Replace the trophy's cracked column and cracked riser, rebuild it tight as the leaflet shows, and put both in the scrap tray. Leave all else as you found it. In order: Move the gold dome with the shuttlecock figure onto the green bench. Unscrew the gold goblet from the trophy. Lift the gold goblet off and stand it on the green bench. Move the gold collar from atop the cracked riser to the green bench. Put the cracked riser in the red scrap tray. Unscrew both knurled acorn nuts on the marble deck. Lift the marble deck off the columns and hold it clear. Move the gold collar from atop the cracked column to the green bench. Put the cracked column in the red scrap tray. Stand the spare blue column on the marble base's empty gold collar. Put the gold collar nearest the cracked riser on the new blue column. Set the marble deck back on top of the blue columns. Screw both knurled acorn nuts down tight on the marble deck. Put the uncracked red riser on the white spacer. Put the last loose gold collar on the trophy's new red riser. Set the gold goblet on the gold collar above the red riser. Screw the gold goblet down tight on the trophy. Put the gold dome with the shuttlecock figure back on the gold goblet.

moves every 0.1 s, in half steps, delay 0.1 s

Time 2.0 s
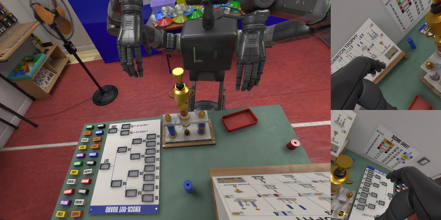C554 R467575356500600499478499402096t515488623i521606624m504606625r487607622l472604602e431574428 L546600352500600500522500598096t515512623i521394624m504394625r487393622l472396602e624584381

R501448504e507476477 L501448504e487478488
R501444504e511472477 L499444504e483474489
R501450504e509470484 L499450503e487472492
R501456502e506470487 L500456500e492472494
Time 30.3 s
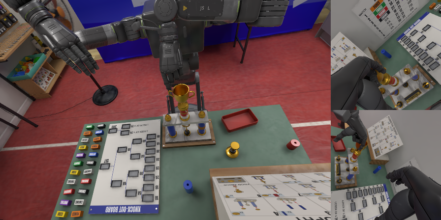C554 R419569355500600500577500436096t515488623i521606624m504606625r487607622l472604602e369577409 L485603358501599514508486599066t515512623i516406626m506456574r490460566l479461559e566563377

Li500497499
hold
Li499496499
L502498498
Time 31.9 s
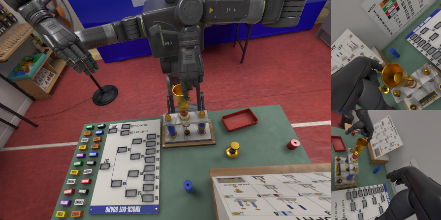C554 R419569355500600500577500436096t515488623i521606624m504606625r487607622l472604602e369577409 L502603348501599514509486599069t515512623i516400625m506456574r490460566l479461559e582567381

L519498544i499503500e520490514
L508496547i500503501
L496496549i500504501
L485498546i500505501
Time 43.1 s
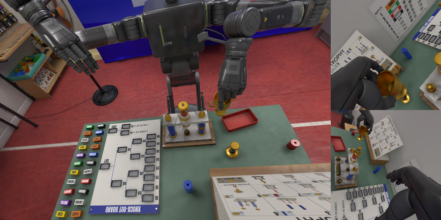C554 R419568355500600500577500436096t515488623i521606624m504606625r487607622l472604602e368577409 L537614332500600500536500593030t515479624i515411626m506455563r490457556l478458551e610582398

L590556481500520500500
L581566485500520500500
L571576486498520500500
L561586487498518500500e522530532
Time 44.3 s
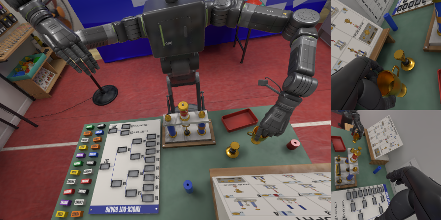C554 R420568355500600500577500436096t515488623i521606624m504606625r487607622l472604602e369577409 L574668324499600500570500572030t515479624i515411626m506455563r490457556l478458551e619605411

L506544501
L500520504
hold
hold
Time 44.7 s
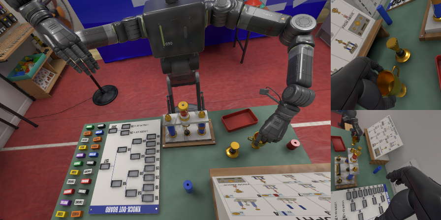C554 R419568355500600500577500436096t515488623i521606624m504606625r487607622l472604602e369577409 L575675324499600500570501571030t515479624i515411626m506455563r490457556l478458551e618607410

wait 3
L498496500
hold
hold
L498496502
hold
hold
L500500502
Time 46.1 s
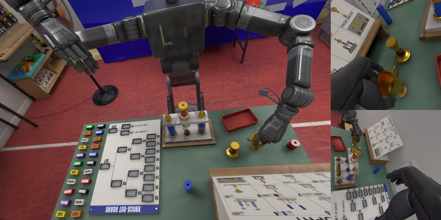C554 R419568355500600500577500436096t515488623i521606624m504606625r487607622l472604602e369577409 L575676324499600499570501571030t515479624i515411626m506455563r490457556l478458551e618608410

Lt500482496i501518500
hold
hold
L500500502t500485497i501516500
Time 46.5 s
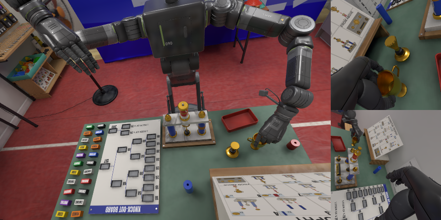C554 R419568355500600500577500436096t515488623i521606624m504606625r487607622l472604602e369577409 L575677324499600499570502571031t515479624i515411626m506455563r490457556l478458551e618608410

Lt500494499i500507501
Lt501500500i500499500
Lt500501500i500499500
Lt500502500i500499500
Lt500502500i500498500
L498498502t500505500i500496500m500500501
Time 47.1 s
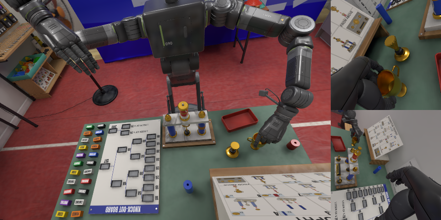C554 R419568355500600500577500436096t515488623i521606624m504606625r487607622l472604602e369577409 L575677324499600499570502571035t515481624i515408626m506455563r490457556l478458551e618608410

Lt500512501i500494500m500501505r500501502l500501501
Lt500514500m500502507r500502506l501502505
Lt500511500i500500499m500501507r500501504l500502504
Li500503500m500500506r500501506l501501506
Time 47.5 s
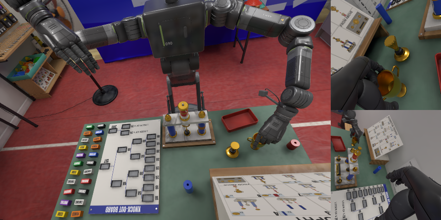C554 R419568355500600500577500436096t515488623i521606624m504606625r487607622l472604602e369577409 L575677324499600499570502571050t515496624i515404626m506457570r490459560l478460555e618608410

Li500503499r500501505
Li500503499m500500503l501500504
Li500503499r500500502
Li500503500r500500501
hold
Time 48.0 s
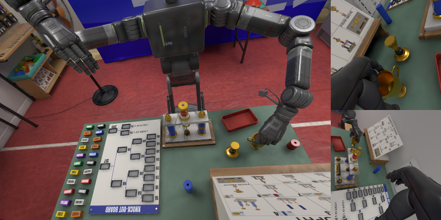C554 R419568355500600500577500436096t515488623i521606624m504606625r487607622l472604602e369577409 L575677324499600499570502571049t515497624i515409625m506457574r490460566l479461560e618608410

hold
L500474502
L500450502
L500442502
L500452502
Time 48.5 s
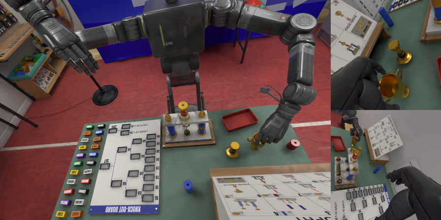C554 R419568355500600500577500436096t515488623i521606624m504606625r487607622l472604602e369577409 L575670324499600499570502571049t515497624i515410625m506457574r490460566l479461560e619606411

L500472502
hold
hold
hold
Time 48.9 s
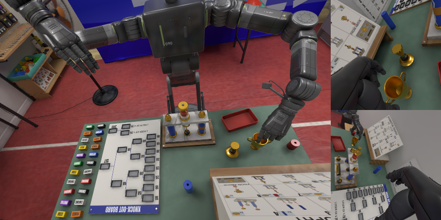C554 R419568355500600500577500436096t515488623i521606624m504606625r487607622l472604602e369577409 L575666324499600499570502571049t515497624i515410625m506457574r490460566l479461560e619605412

hold
Lt500502500i501497500m500500504
Lt500506501i504492501m499496522
Lt500511499i506488499m499474542
Lt500512498i507489498m500451542
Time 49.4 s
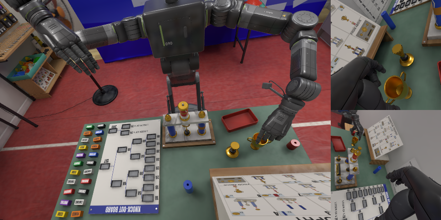C554 R419568355500600500577500436096t515488623i521606624m504606625r487607622l472604602e369577409 L575666324499600499570502571062t515503625i519401626m505451600r490460566l479461560e619605412

Lt500509498m501451526
Lm501465507
Lm501480501
hold
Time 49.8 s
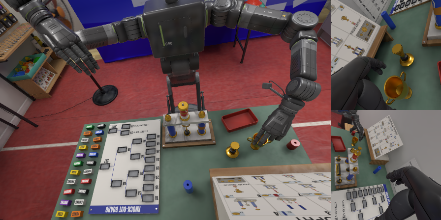C554 R419568355500600500577500436096t515488623i521606624m504606625r487607622l472604602e369577409 L575666324499600499570502571096t515512623i523394624m506398625r490460566l479461560e619605412

hold
Lm500499500
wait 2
L478486501t500491502i500508502m500504500
L454472501t500489502i500509502m500509500
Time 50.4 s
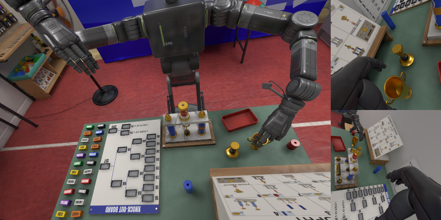C554 R420568355500600500577500436096t515488623i521606624m504606625r487607622l472604602e369577409 L572665323498600499570502571095t515508624i523399625m506396625r490460566l479461560e619605411

L430460500t500491501i500508501m500512500e489484479
L415454500t500495500m500510500e484476470
L407450499t500497500i500503500m500505500
L407450501i500503500m500502500
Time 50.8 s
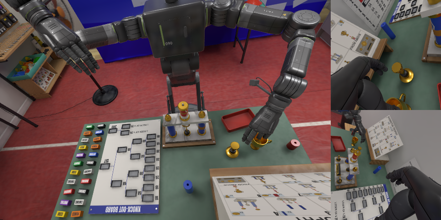C554 R419569355500600500577500436096t515488623i521606624m504606625r487607622l472604602e369577409 L554655323499600499570502571079t515500624i523405626m506407625r490460566l479461560e616601405

L409450501t500494501i500502500m500503500
L409448501t500499500i500500499m500501500
L407448501502500500500t500496500i500501500m500502500
L409450501t500502500m500499500
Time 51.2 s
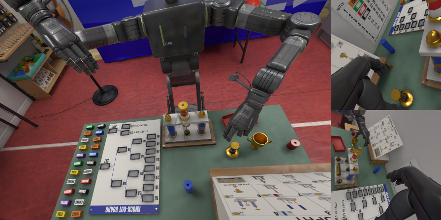C554 R419568355500600500577500436096t515488623i521606624m504606625r487607622l472604602e369577409 L537646323499600499570501571074t515497625i523407625m506409625r490460566l479461560e609597396

L410450504t500502500e454470453
Re498496504 L409448511
L412446522
L417444534
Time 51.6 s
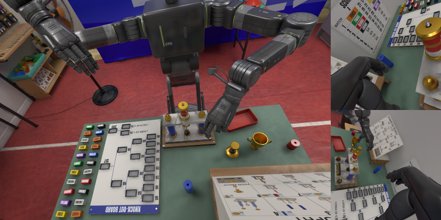C554 R419568355500600500577500436096t515488623i521606624m504606625r487607622l472604602e368576410 L517635325499600500570501571076t515498625i523408626m506408625r490460566l479461560e599591387

L425448545
L430448553500500498500
L434448558
L440452559
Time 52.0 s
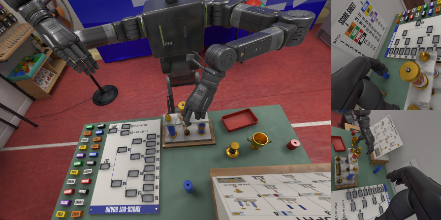C554 R419569355500600500577500436096t515488623i521606624m504606625r487607622l472604602e368577410 L501625335500600500570500571076t515498625i523408626m506408625r490460566l479461560e591584382

L453462548
L468472534
L486484520
hold
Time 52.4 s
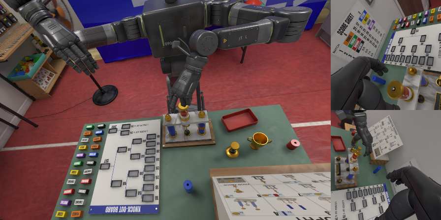C554 R419569355500600500577500436096t515488623i521606624m504606625r487607622l472604602e368577410 L493619342500600500570500571076t515498625i523408626m506408625r490460566l479461560e587580380

hold
hold
hold
hold
hold
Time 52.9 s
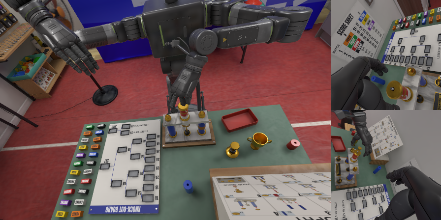C554 R419569355500600500577500436096t515488623i521606624m504606625r487607622l472604602e368577410 L494619342500600500570500571076t515498625i523408626m506408625r490460566l479461560e587580380

hold
hold
L504512504t500497500i500503500m500505500
L502526504
L502528504i500503500m500505500
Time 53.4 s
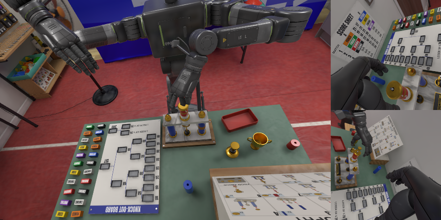C554 R419569355500600500577500436096t515488623i521606624m504606625r487607622l472604602e368577410 L494621342500600500570500571072t515497625i523409626m506411625r490460566l479461560e587582380

L502520502t500497500i501503500m500505500
Li501503500m500505500
Lt500497500i500503500m500505500
Lt500497500i500503500m500505500
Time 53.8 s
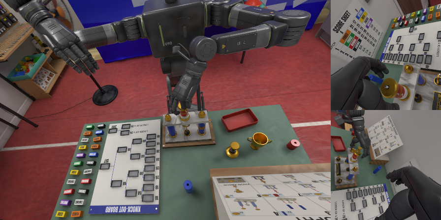C554 R419569355500600500577500436096t515488623i521606624m504606625r487607622l472604602e368577410 L494625342500600500570500571063t515494625i524414626m506418625r490460566l479461560e588584380

Li500504500m500505500
Lt500497500i500504500m500505500
Lt500497500i500504500m500505500
L502500502t500497500i500505500m500505500
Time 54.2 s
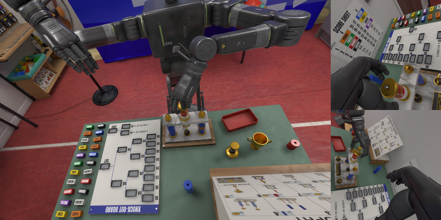C554 R419569355500600500577500436096t515488623i521606624m504606625r487607622l472604602e368577410 L494625342500600500570500571055t515491625i524418626m506423625r490460566l479461560e588583380

Lt500496500i500505500m500505500
Lt500496500i500505500m500505500
Lt500496500i500506500m500505500
Lt500495500i500506500m500500499
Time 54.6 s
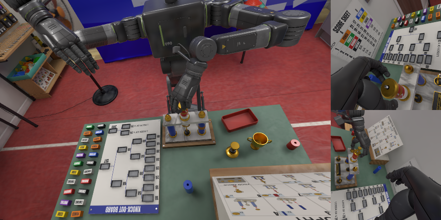C554 R419569355500600500577500436096t515488623i521606624m504606625r487607622l472604602e368577410 L494625342500600500570500571044t515486625i524425626m506429626r490460566l479461560e588584380

Lt500495500i500506500
Lt500495500i500506500m500499500
Lt500499499i500502499
Lt501490498i499506498m500504499r500500499l500500499
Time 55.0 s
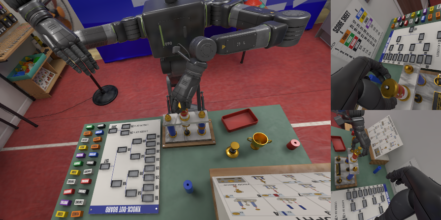C554 R419569355500600500577500436096t515488623i521606624m504606625r487607622l472604602e368577410 L494625342500600500570500571039t515482625i524429626m506428625r490460566l479461560e588584380

Lt502481496i498510497m500509497r500500497l500500497
Lt502473493i498514496m500513495
Lr500500497l501500497
Lt502474493i498515496r500500497
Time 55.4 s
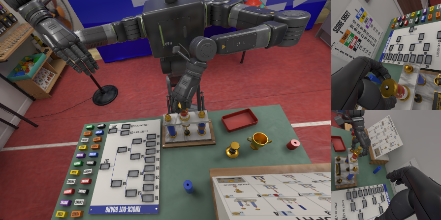C554 R419569355500600500577500436096t515488623i521606624m504606625r487607622l472604602e368577410 L494625342500600500570500571035t515480624i524430625m506429625r490460563l479460557e588584380

Lt502477495i499513497m499511497l501499498
Lt502481496i499511498m499509498r500500497l500500498
L502494502l500500498
L502472504m500509497r500499497l500500498
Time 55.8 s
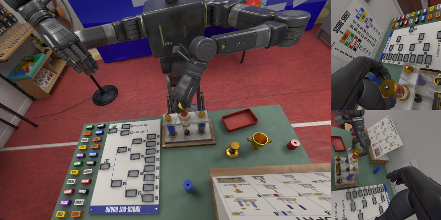C554 R419569355500600500577500436096t515488623i521606624m504606625r487607622l472604602e368577410 L494625342500600500570500571035t515480624i524430625m506429625r490460560l479460554e588584380

L504450504l500499498e498470504
L518436502
L540436501r500499498l500499499
L573456502t502477495i498513497m500510497l500499499
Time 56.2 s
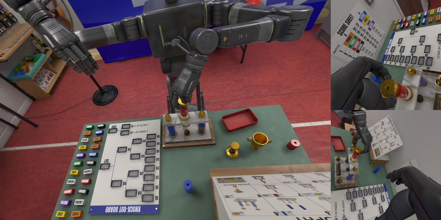C554 R419569355500600500577500436096t515488623i521606624m504606625r487607622l472604602e368577410 L497613342500600500570500571035t515480624i524431625m506429625r490459557l478459552e590578382

L599484501t501479495i498512497m500509497r500499499
L613504499t501480495i498511497r499498499
L613514501e573522560
L607530500e568524563
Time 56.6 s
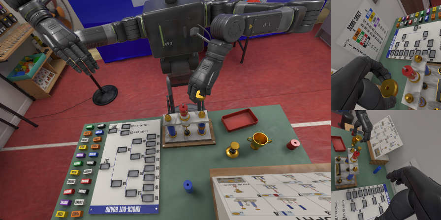C554 R419568355500600500577500436096t515488623i521606624m504606625r487607622l472604602e368577410 L520613342500600500570500571035t515480624i524431625m506429625r490457556l478458551e606582394

L599542501
L591558501
L585568500
L583574500
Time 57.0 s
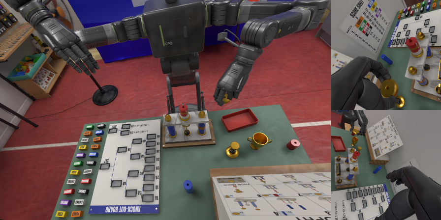C554 R419568355500600500577500436096t515488623i521606624m504606625r487607622l472604602e368577410 L537623342500600500570500571035t515480624i524431625m506429625r489457556l478458551e617589407

L579574501
L581574501
L579574501
L581576501
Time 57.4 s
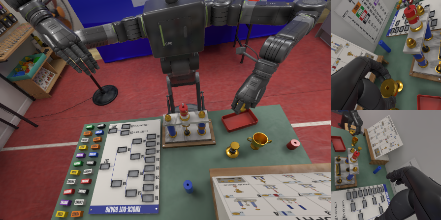C554 R419568355500600500577500436096t515488623i521606624m504606625r487607622l472604602e368577410 L554639341500600500570500571035t515480624i524431625m506429625r489457556l478458551e623595418

L579574501
L578574499e512506531
L578574499
L578574499t503478495
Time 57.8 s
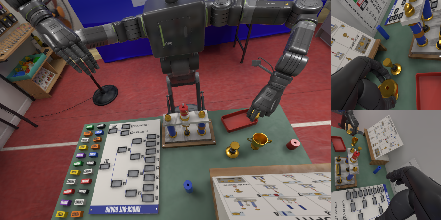C554 R419568355500600500577500436096t515488623i521606624m504606625r487607622l472604602e368577410 L571656341500600500570500571035t515480624i524431625m506429625r489457556l478458551e626598425

L579576501t503475494i498513497m499511497
L581574501t503473493i498514496m499512496
L579574501t503471492i498515496m500513496
L570576500
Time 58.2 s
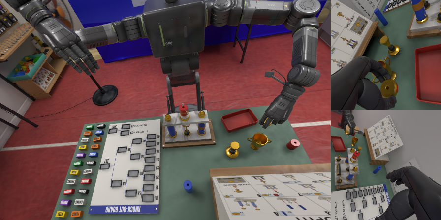C554 R419568355500600500577500436096t515488623i521606624m504606625r487607622l472604602e368577410 L591674341500600500570500571035t515480624i524431625m506430625r489457556l478458551e626602427

L558576499t503472492
L536566500
L514550502
L502526502
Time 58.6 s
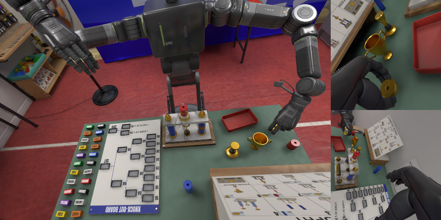C554 R420568355500600500577500436096t515488623i521606624m504606625r487607622l472604602e368577410 L599689340500600500570500571035t515480624i524431625m506430625r489457556l478458551e625607425

Lt502480495i499512497m499509497
Li499511497
hold
hold
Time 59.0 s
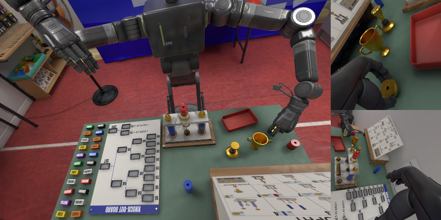C554 R419568355500600500577500436096t515488623i521606624m504606625r487607622l472604602e368577410 L599690340500600500570500571035t516480624i524431625m506430625r489457556l478458551e625608425

L500498502
L500500502
L500504502
L498508502
L498510502
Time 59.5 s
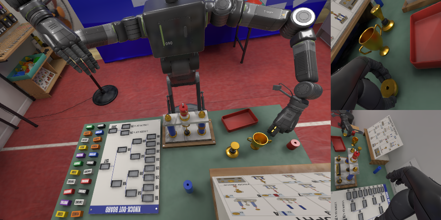C554 R419568355500600500577500436096t515488623i521606624m504606625r487607622l472604602e368577410 L599692341500600500570500571035t516480624i524431625m506430625r489457556l478458551e624608424

L498508502498500498500
L498504500
L500498502500500500500t501477495i498512497m500510497
Lt501475494i498513496m500510496
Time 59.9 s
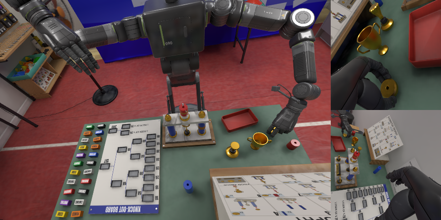C554 R419568355500600500577500436096t515488623i521606624m504606625r487607622l472604602e368577410 L599692341500600499570500571035t515480624i524431625m506430625r489457556l478458551e624609424

L500498500
Li498513497
Lm500510497
hold
Lt501481496i499510497m500508497
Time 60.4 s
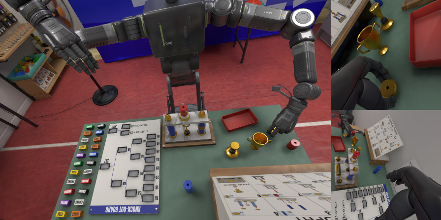C554 R419568355500600500577500436096t515488623i521606624m504606625r487607622l472604602e368577410 L599692340500600499570500571035t515480624i524431626m506430625r489457556l478458551e624609424

Lt501494499i500503499m500503499
Lt500501500i500499500m500499500
Lt500501500i500499500m500499500
Lt500501500i500498500m500498500
Lt500502500i500498500m500498500
Lt500505500i500493500m500495500r500501501l500501501
Lt500509500i500489500m500490500l500500503
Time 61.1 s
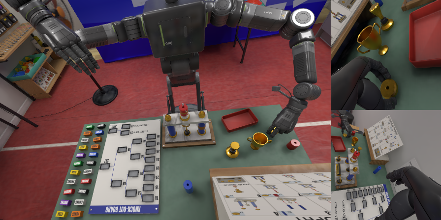C554 R419568355500600500577500436096t515488623i521606624m504606625r487607622l472604602e368577410 L599692340500600499570500571042t515484624i524428625m506426625r489457556l478458551e624609424

Lt500506500r500502506l500501504
Lr500501504l501502506
Lr500501507
Lt500499500l501500502
